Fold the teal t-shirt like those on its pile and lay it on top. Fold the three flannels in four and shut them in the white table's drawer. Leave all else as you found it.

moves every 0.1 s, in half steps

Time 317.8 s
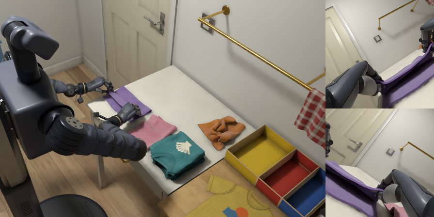C544 R480814562547566559545425549000t514537626i520550625m504549625r488547622l472549609e487767460 L446814600572565525442575469000t514463625i517450625m504451626r487453622l472451610e328766567

R491510489500498497500e499500501 L487510490503498497500
R494512495501498499500 L493512493
R499512499 L496512496501500499500
R497512497501500499500 L497510497501500499500
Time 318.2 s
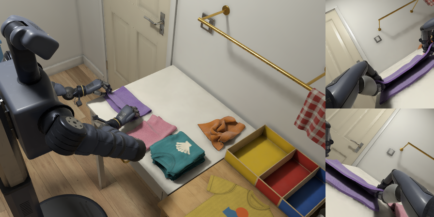C544 R479817560547565560543424549000t514537626i520550625m504549625r488547622l472549609e486767460 L444817599573564526443577470000t514463625i517450625m504451626r487453622l472451610e327767566

R499508499503500497500 L497508497
R499504499 L499506499
L500504500501500499500
hold
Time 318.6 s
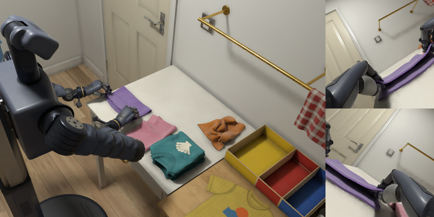C544 R479817560547564561542423548000t514537626i520550625m504549625r488547622l472549609e485768460 L444818599573563526444577470000t514463625i517450625m504451626r487453622l472451610e328767566

hold
hold
Rt503529488 L500496500t503472489m501507496
R501498499t502519493i501495498m500501499r499506501l498506501 Lt502482493i503507497m500500498r500493501l499494501
R499496499t501499498i502510501m500512500r499517501l498514501 L499496499t501501498i503492501m500486500r499484501l498484501
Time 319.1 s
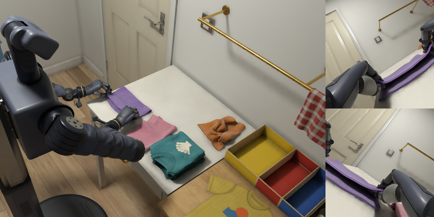C544 R479817560547564560542423548000t514537626i520550626m504550625r488548622l472550609e486768460 L444817599573563527444578470000t515463625i518449626m504450626r487451622l472449610e328767566

R499496499t500484499i501521500m500522500r499524500l499521501 L499496499t500515499i503479500m500480501r499477500l499477500
R499496499t501481499i500521499m500520500r501518499l501519499 L499496499t500519500i501481500m501484500r501485499l501481499
Rm500513501r501511499l502512499 L499496499t500515500i501485499m501488499r501491499l502490499
R500496500t500494499i500505499m500504500l502506499 L499496499t500506500i500495499m500494499r501495500l502496499
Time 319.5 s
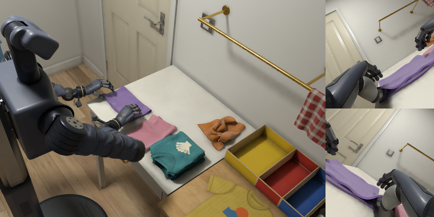C544 R479817560548564560542423548036t515522624i521572626m504572625r488572622l472573610e486768460 L444816599573563527444578470034t515478624i521428626m504430625r487430622l472426610e327767565

R499496499t500499500i500501500m500501500 L499496499t500502500r500496500
R499496499l500501500
L500496500
R500498500
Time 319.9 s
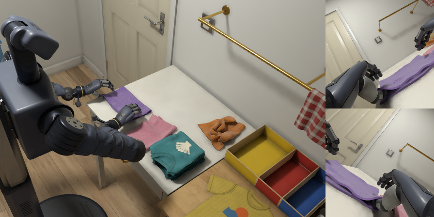C544 R479816560547564560542423548038t515521624i521574625m504573625r488574622l472576609e486768459 L443816599573563527444578470038t515480624i521427625m504427625r487427622l473425609e327766565

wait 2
Lt500499500
R501500499 L499500501
R507500490 L492500509
R512500481 L484500517
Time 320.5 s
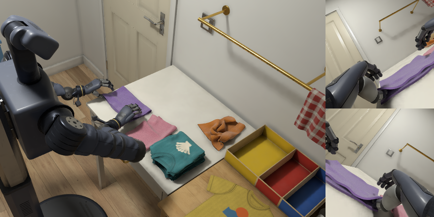C544 R479816559547564560542423548038t515521624i521574626m504573625r488574622l472576609e487768459 L443816599573563527444578470037t515479624i521427625m504427625r487426622l473424609e326766566

R516498477 L479498522
R516498480 L481498520
R515498481 L484500517
R512498481e515490487 L485502516
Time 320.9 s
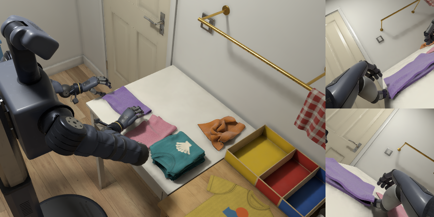C544 R482815555547564561542423548038t515521624i521574626m504573625r488574622l472576609e490767454 L439815604573563527444578470037t515479624i521427625m504427625r487426622l473424609e325762569

R512498481 L486502512
R511496483 L488498510
R511490483 L489490509
R509480484 L490480507
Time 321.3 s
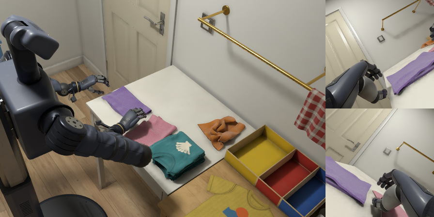C544 R485814551547564561542423548038t515521624i521574626m504573625r488574622l472576609e493765451 L436815606573563527444578470037t515479624i521427625m504427625r487426622l473424609e324759570

R508466486 L490466505
R508452486e526474484 L493452504
R505442486e529470486 L493442502e478458515
R504442487e525472485 L494440500e481456515
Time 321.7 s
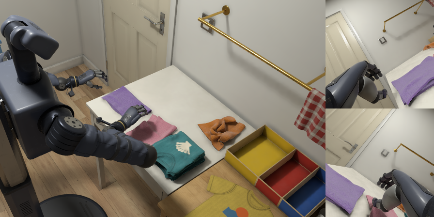C544 R487805548547564561542423548038t515521624i521574626m504573625r488574622l472576609e498760448 L434805607573563527444577470037t515479624i521427625m504427625r487426622l473424609e320752572

R503464491 L499462499
R501486499
L500500500
hold
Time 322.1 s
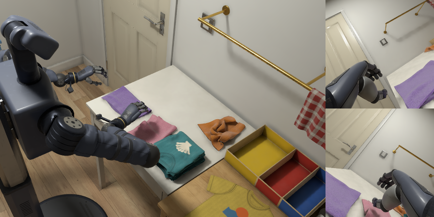C544 R487800547547564560542423548038t515521624i521574626m504573625r488574622l472576609e500758446 L434800607573563526444577470037t515479624i521427625m504427625r487426622l473424609e318749573

hold
hold
B504500496
B516500487
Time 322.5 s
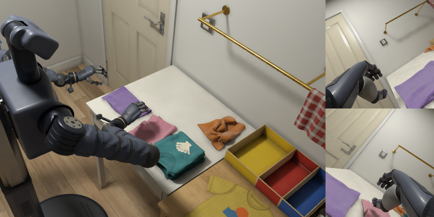C544 R488799546548564560543423547038t515521624i521574626m504573625r488574622l472576609e500758446 L435800607574563526444578471037t515479624i521427625m504427625r487426622l473424609e319749574

B532499474
R509506502 L510504504 B544499463
B549498459
B546498462
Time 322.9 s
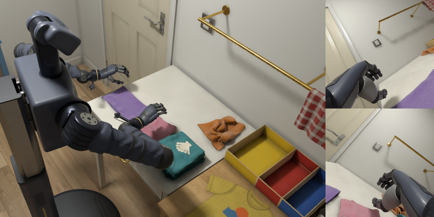C544 R514800545554564554548423543038t515521624i521574626m504573625r488574622l472576609e512758444 L468801612576563518441577477037t515479624i521427625m504427625r487426622l473424609e345749589

R498498496 B535499471
R494494495 B519500485
L488496496
R491494499 L489496498
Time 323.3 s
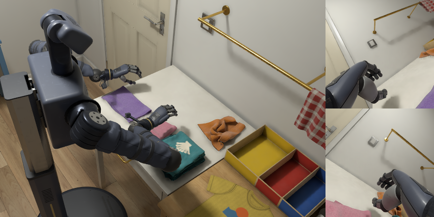C544 R523800544556564552550423541038t515521624i521574626m504573625r488574622l472576609e519758442 L479801612576563515440577480037t515479624i521427625m504427625r487426622l473424609e360749597

hold
hold
hold
hold
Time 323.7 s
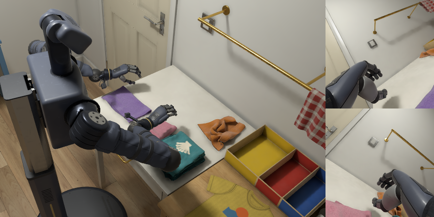C544 R523800544556564552550423541038t515521624i521574626m504573625r488574622l472576609e519758443 L479801612576563515440577480037t515479624i521427625m504427625r487426622l473424609e360749597

hold
hold
hold
hold
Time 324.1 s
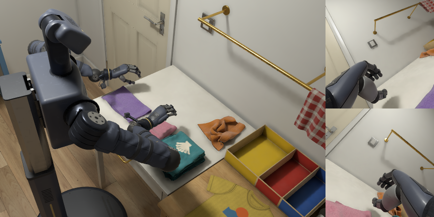C544 R522800544556564552549423541038t515521624i521574626m504573625r488574622l472576609e519758443 L479800612576563515440578480037t515479624i521427625m504427625r487426622l473424609e360749597

Le495510489
Le488526475
Le485536465
Le486538464
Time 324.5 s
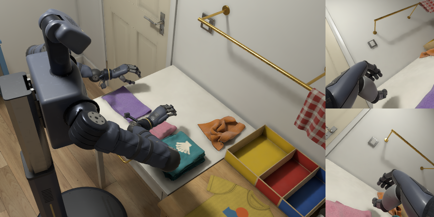C544 R522800544556564552549423541038t515521624i521574626m504573625r488574622l472576609e519758443 L479800612576563515440578480037t515479624i521427625m504427625r487426622l473424609e358753592

Le489534463
Re495506494 Le493528468
Re480530476
Re465552462
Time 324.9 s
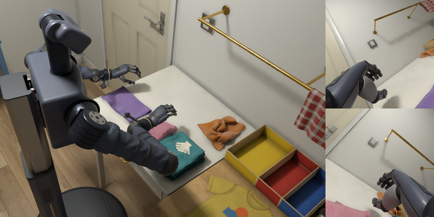C544 R522800544556564552550423541038t515521624i521574626m504573625r488574622l472576609e517761440 L479800612576563515440577480037t515479624i521427625m504427625r487426622l473424609e356759586

Re457558461
Re450556463
Re445554467
R500500500e440552471
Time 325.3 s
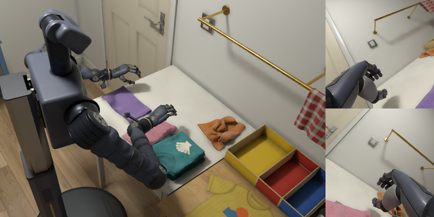C544 R522800544556564552550423541038t515521624i521574626m504573625r488574622l472576609e507773432 L479800612576563515440578480037t515479624i521427625m504427625r487426622l473424609e356759586

Re436552476
Re433548481
Re428546485
R500498500e425542490
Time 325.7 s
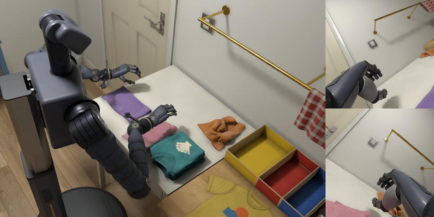C544 R522800544556564552550424541038t515521624i521574626m504573625r488574622l472576609e492783428 L479800612576563515440578480037t515479624i521427625m504427625r487426622l473424609e356759586

Re423538496
Re420534501
R501500498e419530505 L501500498
R518490491493496503500e468510497 L531492483500500507500
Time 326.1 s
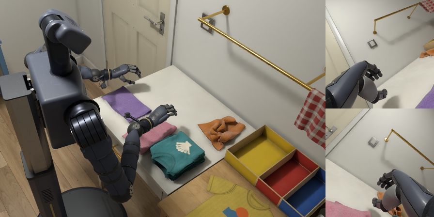C544 R523800544556565552550424542038t515521624i521574626m504573625r488574622l472576609e475791428 L480800611576563515440577480037t515479624i521427625m504427625r487426622l473424609e356759586

R540476484485492504500e536486483 L568480461500498517500
R555470480481488506500e577468475 L587474448504498522500e576642370
R557474476482488509500e590458474 L586476445503498524500e607626372
R554476478482488509500 L584478451501498523500e624592400
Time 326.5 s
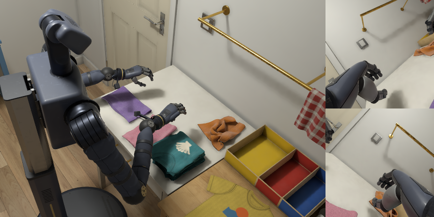C544 R534794539548574547549433556038t515521624i521573626m504573625r488574622l472576609e488785424 L497796601565574517428567480037t515479624i521427625m504427625r487426622l473424609e371784564

R550478481479488510500 L580480453501498523500e626560426
R548480482477488509500 L579484452503498524500e620538449
R550482481480488508500 L577484451503498524500e606518480
R548486479480486508500 L574488451501498523500e591502509
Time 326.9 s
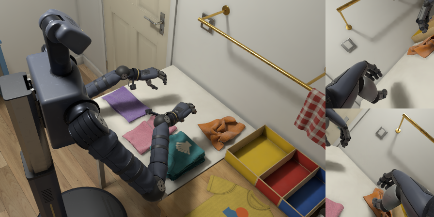C544 R544791535539584538547446570038t515521624i521573626m504573625r488574622l472576609e505773419 L514793591550584519418554480037t515479624i521427625m504427625r487426622l473424609e397793553

R548488479479488510500 L573490453501498523500e584492526
R547490481479488510500 L569492455501498523500e584484533
R546492483479488510500 L568492457501498523500e584478536
R547494481480488508500 L567494456501498523500e583472538
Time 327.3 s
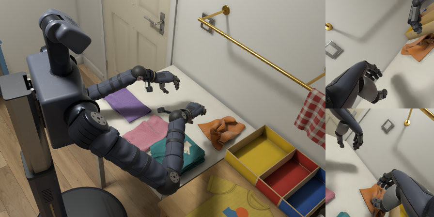C544 R554789530531591527543461581038t515521624i521573626m504573625r488574622l472576609e518758417 L529791581535592521410539478037t515479624i521427625m504427625r487426622l473424609e415790559

R547496481480488508500 L563496454501498523500e583466535
R545498480483490510500 L559496456499500519500e577462533
R544498482487494513500 L557498459494502515500e570460533
R543502483489496512500 L556502461491504513500e563458531
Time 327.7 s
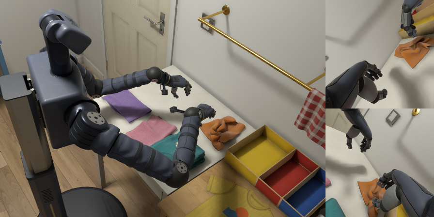C544 R564789526522596518540474588038t515521624i521573626m504573625r488574622l472576609e524746418 L541791572521596519406525478037t515479624i521427625m504427625r487426622l473424609e432782567

R543504483489498512500 L553504461490504510500e561456525
R541508482489498512500 L553508461490502510500e557454519
R540512481492498512500 L550510462489502512500e559454513
R541514482492498512500 L549510463489502512500e557460498
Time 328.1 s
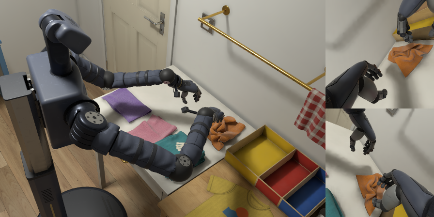C544 R572791522514598512541483590038t515521624i521573626m504573625r488574622l472576609e527740420 L551793564514598512404516478037t515479624i521427625m504427625r487426622l473424609e446772571

R540516484489496512500 L549512463490502510500
R540518484489496512500 L546516464490504510500
R538520483490498510500 L544518464490504510500
R538524483489498509500 L543520466490502510500
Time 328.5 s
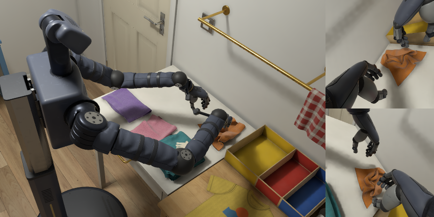C544 R581796518504600504539495592038t515521624i521573626m504573625r488574622l472576609e529739426 L562797555504600504402505479037t515479624i521427625m504427625r487426622l473424609e457765565

R537524484490498510500 L540520467490502510500
R525516488493498507500 L525514478493502507500
L508504491
hold
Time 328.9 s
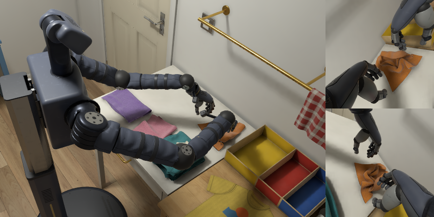C544 R585799516500600500538500592038t515521624i521573626m504573625r488574622l472576609e529739431 L567800551500600500402499480037t515479624i521427625m504427625r487426622l473424609e464761559

R497498501
hold
hold
R501518503501494496500t500501500i500499500r500496500l500496500 L510516500500498500500e507488500
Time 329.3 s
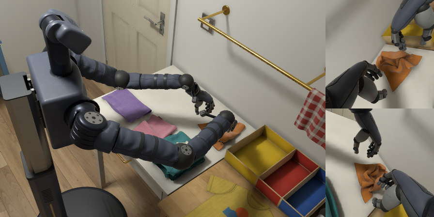C544 R585799516501600500538500593038t515521624i521573626m504573625r488574622l472576609e529739431 L567800551500600500402500480037t515479624i521427625m504427625r487426622l473424609e464761560

R501532506502488489500t500507499i500496499m500498500 L518532498e516478499
R500536507502484487500t500503500i500496500m500497500l500498500 L521536497500498500500e518476495
R501536506502484487500t500505499i500497500m500498500l500499500 L518534498e517480492
R499534504503484485500t501513497i500493499m500496499 L516530499500496500500e517480492
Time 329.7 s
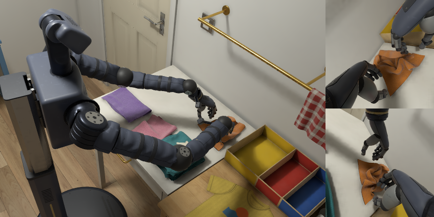C544 R586807517510599502527496596029t515526624i521569625m504570625r488570622l472572609e527743433 L571808551500600500402499478037t515479624i521427625m504427625r487426622l473424609e468756558

R498532503503484485500t500502500i500499500m500499500 L513530499e517480490
R499528504502484487500t499495501i500502500 L510528500501498498500e512486489
R499528504503486488500t499492502 L506524502501498498500e508490488
R501526503503492492500 L502524501e507494490
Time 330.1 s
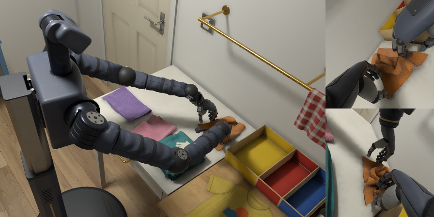C544 R586812518519598505516492598029t515526624i521569625m504569625r488570622l472572609e526748433 L573813551500600500403500477037t515479624i521427625m504427625r487426622l473424609e470753556

R501524503 L500522500e506496492
R501522503 L500520500e505498493
R501520503 L500518500e505496493
R501520503 L500518500e505496493
